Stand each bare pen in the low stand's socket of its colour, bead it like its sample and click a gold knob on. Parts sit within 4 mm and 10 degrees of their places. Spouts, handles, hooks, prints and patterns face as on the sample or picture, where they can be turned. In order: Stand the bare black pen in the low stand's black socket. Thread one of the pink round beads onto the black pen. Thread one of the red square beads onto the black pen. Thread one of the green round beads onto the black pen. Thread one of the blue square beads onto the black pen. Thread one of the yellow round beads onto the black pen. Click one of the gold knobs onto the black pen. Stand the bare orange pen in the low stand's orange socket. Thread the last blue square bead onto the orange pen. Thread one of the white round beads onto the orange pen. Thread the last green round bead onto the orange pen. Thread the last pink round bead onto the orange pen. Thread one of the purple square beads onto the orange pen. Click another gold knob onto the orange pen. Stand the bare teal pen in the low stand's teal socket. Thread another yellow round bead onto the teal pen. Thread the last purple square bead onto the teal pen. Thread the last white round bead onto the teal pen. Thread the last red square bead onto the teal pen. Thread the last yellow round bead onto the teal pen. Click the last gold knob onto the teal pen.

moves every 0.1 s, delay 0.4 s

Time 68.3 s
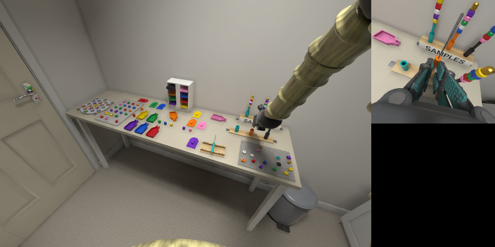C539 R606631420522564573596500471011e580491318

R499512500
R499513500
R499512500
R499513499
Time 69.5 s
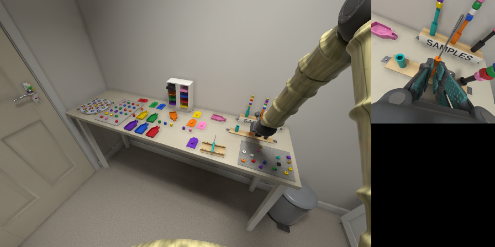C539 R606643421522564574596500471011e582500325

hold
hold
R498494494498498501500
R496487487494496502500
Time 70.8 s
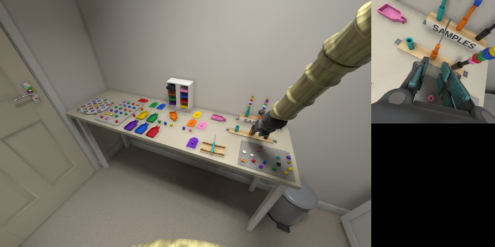C539 R604637406511583554598500479030e584487313

R501503474487512505500
R502504474489513505500
R502504474490514505500
R502506474490514505500
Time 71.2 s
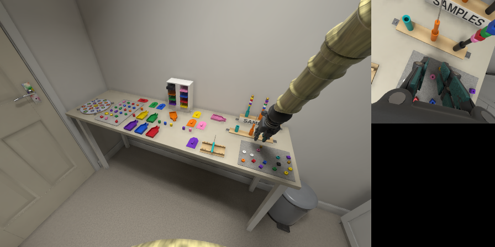C539 R605638396508593535596502472030e580485312

R502508474491515504500
R502514474491514504500
R501519475492513504500
R501520481495509503500
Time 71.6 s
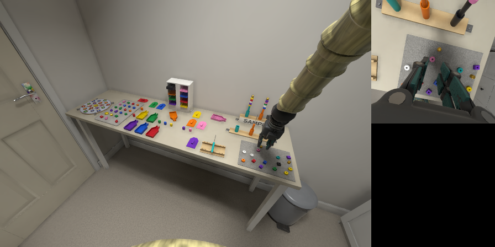C539 R605640384505599516588503452030e575484313

R501517488497505501500
R500509494
hold
R500500500500500500500
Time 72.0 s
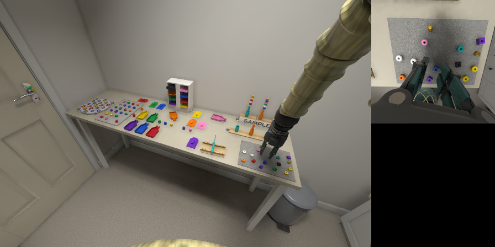C539 R606647373500600503576502435030e575488316

R500500500
R500501500
R499508500500502500500
R499516500500503500500
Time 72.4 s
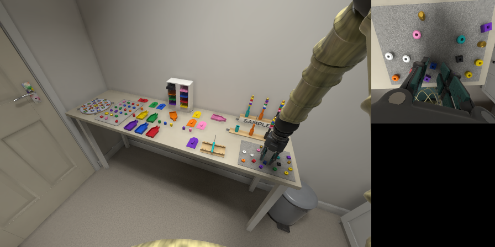C539 R606650371500600502574501433030e576489317

R500517500
R500511500
hold
hold
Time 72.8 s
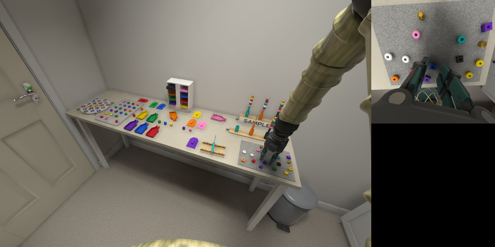C539 R606652371500600502573501432030e576490318

R500500500500500500470
hold
R500500500
hold
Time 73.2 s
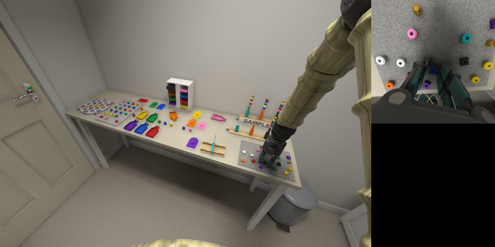C539 R606657371500600501572501431030e577493321

hold
hold
R500489500500499500500
R500477502500498500500
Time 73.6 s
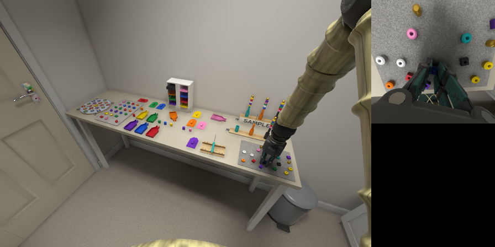C539 R606657371500600501572501431016e577493321

R499465509500495500500
R498459519500493500500
R499459530499492500500
R499463538499491500500
R499466542500491500500
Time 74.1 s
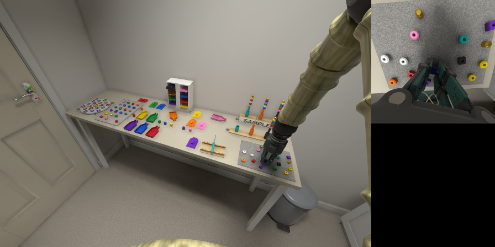C539 R606650371500600502574501433016e575488317

R499466542501491500500
R499465541501491500500
R499465541500491500500
R499467543500491500500
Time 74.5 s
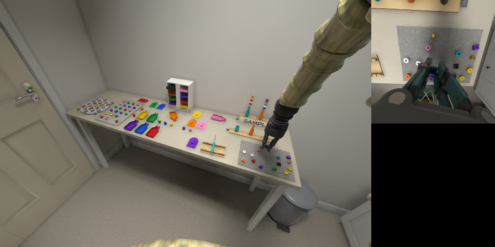C539 R606633385500600501582501443016e571485314

R499470544501492500500
R501479545501494500500
R504488545501496500500
R507497536
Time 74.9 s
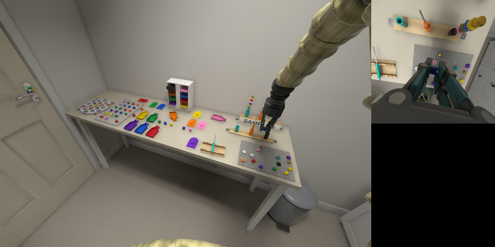C539 R606618403500600501589501454016e571486316

R508502524
R505502511
hold
hold
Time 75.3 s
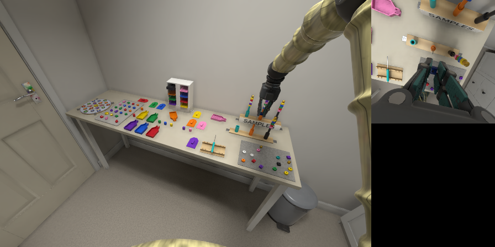C539 R607609422500600501592501462016e573495323

hold
hold
R499502499
R498504498
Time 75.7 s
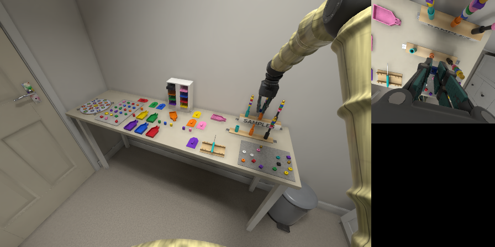C539 R609610427500600502592501462016e574497325

R497505498
R497505498
R497505498
R498504498
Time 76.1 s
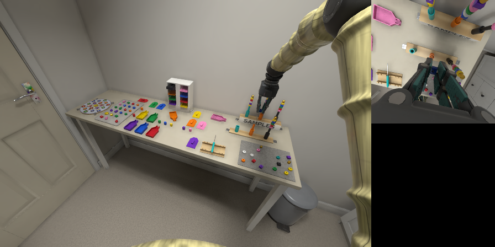C539 R609611426500600502592501462016e574497325

R498504499
R498505499
R498506499
R499505499
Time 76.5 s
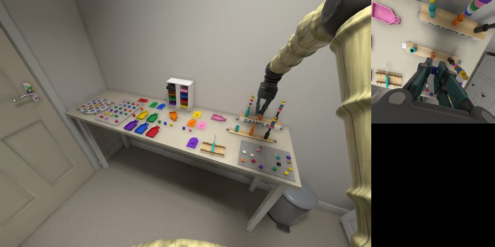C539 R608613426500600502592501462016e574497325

R500504500
R500502500
hold
hold
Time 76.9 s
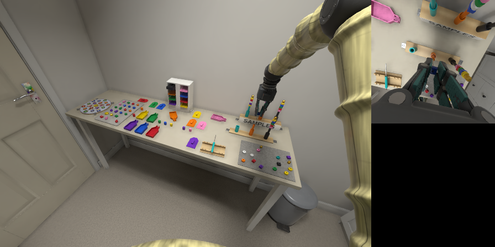C539 R607616425500600502592501462016e574498326

R500507500
R501517501
R501526501
R500529500
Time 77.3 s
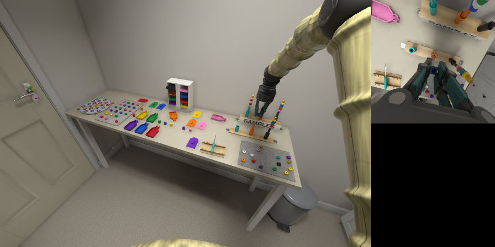C539 R607616425500600502592501462016e574498326

R499527500500500500500
R499522500
R499514500
R500507499500500500512
